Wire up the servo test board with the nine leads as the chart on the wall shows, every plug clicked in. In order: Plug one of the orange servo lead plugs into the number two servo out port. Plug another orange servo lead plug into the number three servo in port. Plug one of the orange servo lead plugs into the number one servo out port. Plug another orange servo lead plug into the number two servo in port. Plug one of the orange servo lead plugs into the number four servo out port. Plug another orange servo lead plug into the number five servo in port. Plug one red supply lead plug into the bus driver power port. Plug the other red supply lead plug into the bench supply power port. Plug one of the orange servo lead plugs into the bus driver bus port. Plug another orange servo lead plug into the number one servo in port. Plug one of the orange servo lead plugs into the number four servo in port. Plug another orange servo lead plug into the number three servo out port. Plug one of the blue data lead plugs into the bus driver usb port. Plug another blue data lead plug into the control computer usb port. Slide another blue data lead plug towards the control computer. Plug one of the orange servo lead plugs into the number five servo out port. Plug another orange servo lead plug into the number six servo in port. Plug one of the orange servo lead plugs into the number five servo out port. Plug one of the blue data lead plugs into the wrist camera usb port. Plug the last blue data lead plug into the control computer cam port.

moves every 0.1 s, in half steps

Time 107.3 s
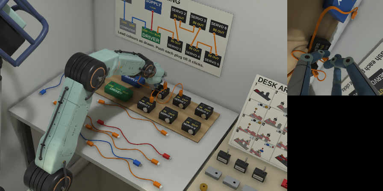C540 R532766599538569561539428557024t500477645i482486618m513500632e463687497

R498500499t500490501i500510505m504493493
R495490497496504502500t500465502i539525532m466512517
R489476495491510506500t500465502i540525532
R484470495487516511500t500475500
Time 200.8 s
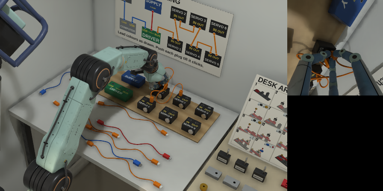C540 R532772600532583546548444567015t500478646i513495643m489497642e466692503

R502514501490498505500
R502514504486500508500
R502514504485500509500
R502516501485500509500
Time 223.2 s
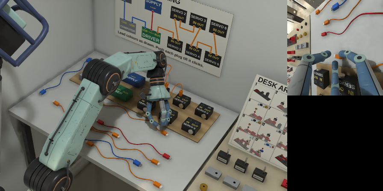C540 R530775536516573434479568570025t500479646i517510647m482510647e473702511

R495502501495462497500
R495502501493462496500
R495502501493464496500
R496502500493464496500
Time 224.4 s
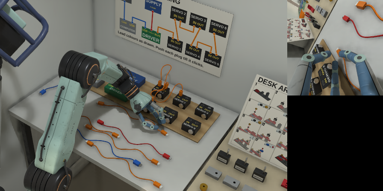C540 R529776537570560462446580526025t500479646i517510647m482510647e457686498

R493520503500488500500
R496514502
hold
R500500500
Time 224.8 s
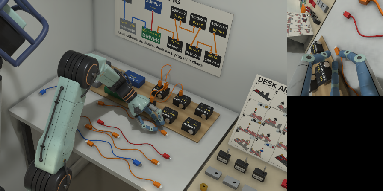C540 R528779537572560466444580523025t500479646i517510647m482510647e457686498

hold
R500498500500502500500t500499500i502501500m499501500
R503492499502510501500
R505488499501520503500
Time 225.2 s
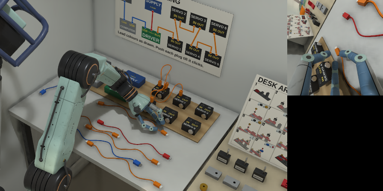C540 R528778537570561463445579526028t500478647i519511647m481511647e457686498

R507490500501530505500
R507496500503536507500
R504498500504538505500
R504498500504536505500
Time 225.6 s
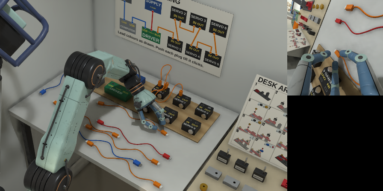C540 R529777537556565448451576542028t500478647i519511647m481511647e461690503

R504498500506536506500
R504498500506538506500
R504498500504538505500
R506498501505536503500
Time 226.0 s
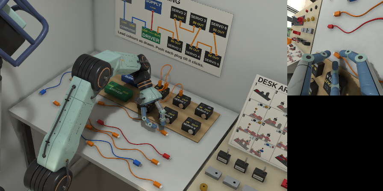C540 R529776537537569438462572558028t500478647i519511647m481511647e466695508

R505498499507538504500
R505498499507538504500
R505500499506538501500
R505500499506538501500
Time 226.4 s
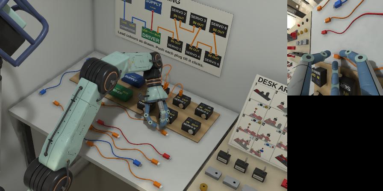C540 R530776536517573434479568570028t500478647i519511647m481511647e472701511

R505498499508536502500
R505498499508536502500
R504498498506536501500
R505500496507538500500
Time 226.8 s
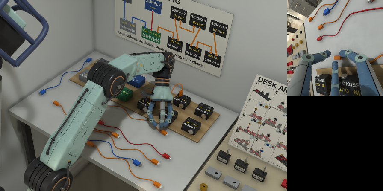C540 R530776536498577436498564577028t500478647i519511647m481511647e477706512

R507498497507538500500
R507498497507538500500
R504498498507538500500
R504498498507536500500
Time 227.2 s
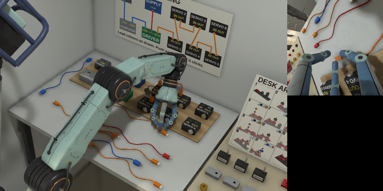C540 R531775536481580444521559578028t500478647i519511647m481511647e483708511

R504500498507536497500
R504500498507538497500
R505498496507538497500
R505498496508536495500
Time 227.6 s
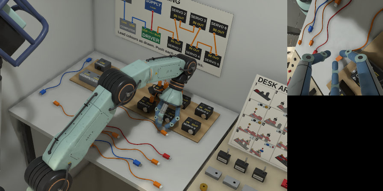C540 R531775535469584455544555571028t500478647i519511647m481511647e486709508

R504498498508536495500
R502498497507538497500
R503500495505538496500
R505498496506538494500
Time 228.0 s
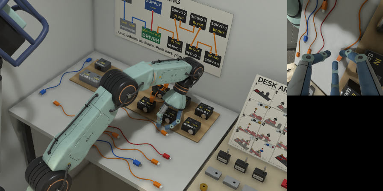C540 R532775535461587469564550558028t500478647i519511647m481511647e488707504

R504498498506536494500
R502498497504536493500
R502498497504536493500
R502498497504536493500
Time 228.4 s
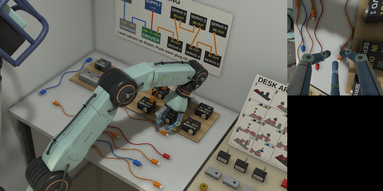C540 R532775535459589483580545540028t500478647i519511647m481511647e487703499

R502500497504538493500
R502498497502538492500
R502498497502536492500
R502498497502538492500
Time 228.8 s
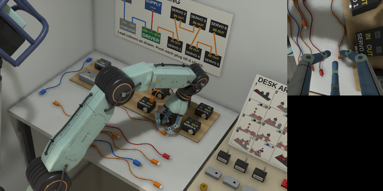C540 R533775535461592496591539516028t500478647i519511647m481511647e485698495

R502498497501538494500
R502498497500536493500
R501500498498536492500
R501498498500536493500
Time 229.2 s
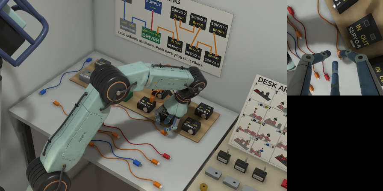C540 R533775534466594506593534490028t500478647i519511647m481511647e481694491

R502498497500536493500
R502498497498538492500
R501498498498538492500
R501500498498536492500
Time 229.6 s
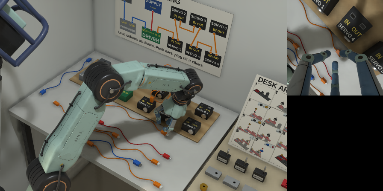C540 R534774534475596514589529464028t500478647i519511647m481511647e477689488

R501500498496536491500
R501498498495536492500
R501498498495538492500
R504500498496536495500
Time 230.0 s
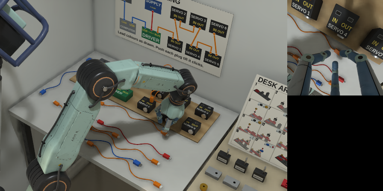C540 R534774534484597517576523440028t500478647i519511647m481511647e472686486

R508506495498524496500
R513512494498510496500
R510508495498504499500
hold
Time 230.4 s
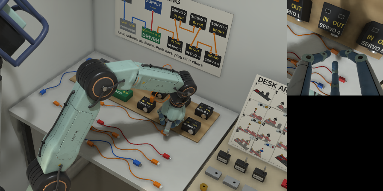C540 R536776533487598517571521433028t500478647i519511647m481511647e472686486

hold
hold
R496494502502488501500t500502499i496498498m503498498
R493488503503478502500t500506498i492495497m508495497
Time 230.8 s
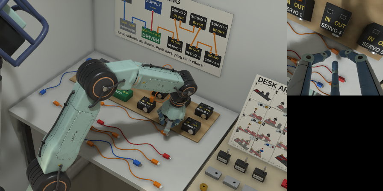C540 R536775533485597517575522438025t500479646i518510646m482510646e472686486

R495490504504470505500t500502499i497498499m503498499
R498496503505464508500t500505498i493496497m507496497
R499500502505462508500t500497502i504503502m496502502
R499500502503462507500i504503502
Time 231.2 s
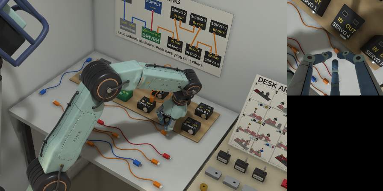C540 R535774533477596515587527460018t500482646i514508645m486508645e475688487

R499498502502464508500t500497502
R499500502502464508500
R498500503502462508500
R498500503502462508500
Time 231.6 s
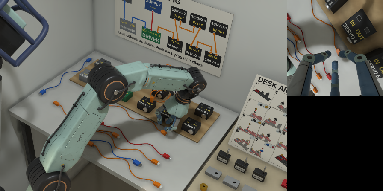C540 R534773534468594508593533486025t500480647i517510647m482510647e480692490

R498500503502464508500
R499502502500464507500
R498500503500462507500
R498502503499462509500
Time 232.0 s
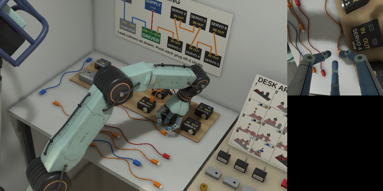C540 R534773534462592499592538512025t500480647i517510647m482510647e484696493

R498502503498462508500
R498502503498464508500
R496500502498464508500
R496500502498464508500
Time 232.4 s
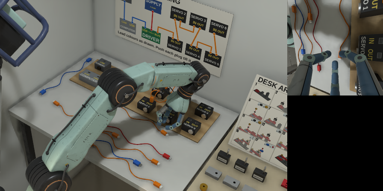C540 R533774534459590486582544536025t500480647i517510647m482510647e487701497

R496502502496464507500
R497502505496464507500
R497502505496462507500
R498500503496462507500
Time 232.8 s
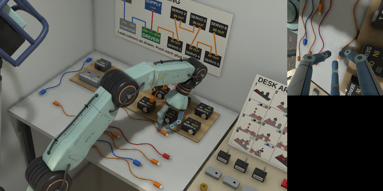C540 R533774535460587472567549556025t500480647i517510647m482510647e488706502

R496502502494464506500
R495502504494464506500
R495502504495464504500
R496502502493462503500
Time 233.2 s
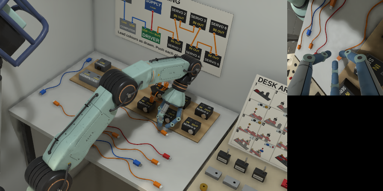C540 R532774535467585458548553570025t500480647i517510647m482510647e488708506

R496500502493462503500
R495500504493462503500
R495502504492464502500
R495502504492464502500
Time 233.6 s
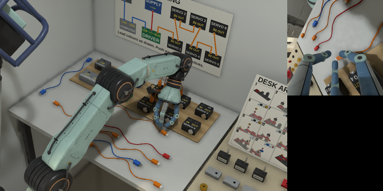C540 R531774535479581446525558577025t500480647i517510647m482510647e485709509

R495502504492462502500
R495502501492462502500
R493502503492462502500
R493500503493462500500
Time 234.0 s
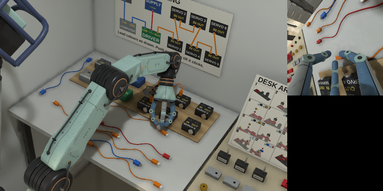C540 R531775536494577437502563577025t500480647i517510647m482510647e480707511

R495500501494462499500
R495502501494462499500
R496502502492464498500
R493502503492464498500
